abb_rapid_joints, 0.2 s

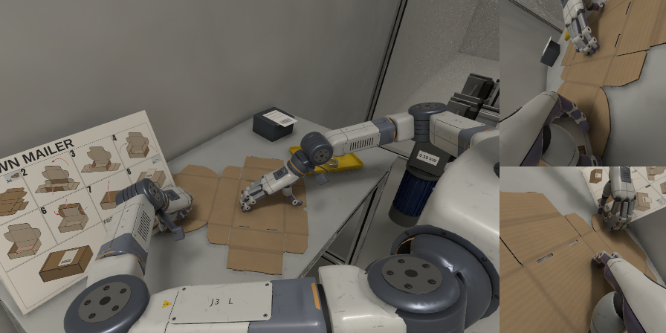R joints 72 43 -92 103 72 -40 2, 520 -75 -3, 2 2 -100, 48 87 3, 96, tips 15 -37 105, 21 130 107, 4 130 108, -13 131 105, -30 124 84. L joints 71 47 -86 82 108 -39 -68, 637 178 22, 35 -5 -94, -14 98 -10, 53, tips 15 -10 126, 21 -60 122, 6 -96 125, -13 -103 121, -27 -106 101. Torso joints 689. Base. Camera 41 519 675, 57 -58 -57, -68 -73 7
T_ROB_R: MoveAbsJ [71.7,43.4,-92.4,103.3,72.0,-40.3,1.5], vmax, fine, tool0;
T_ROB_R: g_MoveTo 96.0;
T_ROB_R: Set_thumb [15.0,-37.3,104.8];
T_ROB_R: Set_index [20.7,129.7,106.7];
T_ROB_R: Set_middle [4.0,130.4,108.3];
T_ROB_R: Set_ring [-12.7,130.6,104.9];
T_ROB_R: Set_little [-30.4,124.2,84.4];
T_ROB_L: MoveAbsJ [71.3,46.7,-85.6,81.5,107.8,-38.9,-68.3], vmax, fine, tool0;
T_ROB_L: g_MoveTo 52.9;
T_ROB_L: Set_thumb [15.3,-10.0,125.8];
T_ROB_L: Set_index [20.5,-60.3,121.5];
T_ROB_L: Set_middle [6.0,-95.6,125.4];
T_ROB_L: Set_ring [-13.0,-103.2,121.2];
T_ROB_L: Set_little [-27.3,-105.8,101.3];
Set_torso [688.6];
Set_base [0.0,0.0,0.0];

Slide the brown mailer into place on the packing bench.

T_ROB_R: MoveAbsJ [71.1,43.1,-92.8,102.4,72.4,-40.1,1.0], vmax, fine, tool0;
T_ROB_R: Set_thumb [17.1,-37.1,105.0];
T_ROB_R: Set_index [21.1,130.0,107.2];
T_ROB_R: Set_middle [4.4,124.0,112.1];
T_ROB_R: Set_ring [-12.6,130.3,105.1];
T_ROB_R: Set_little [-30.9,124.6,83.7];
T_ROB_L: MoveAbsJ [70.1,46.3,-84.8,79.8,109.3,-38.2,-69.8], vmax, fine, tool0;
T_ROB_L: g_MoveTo 90.6;
T_ROB_L: Set_thumb [16.3,15.0,120.8];
T_ROB_L: Set_index [20.5,-114.3,116.5];
T_ROB_L: Set_middle [4.0,-112.6,117.4];
T_ROB_L: Set_ring [-13.0,-123.2,110.2];
T_ROB_L: Set_little [-29.3,-117.8,92.3];
Set_torso [687.8];
Set_base [0.0,0.1,0.0];
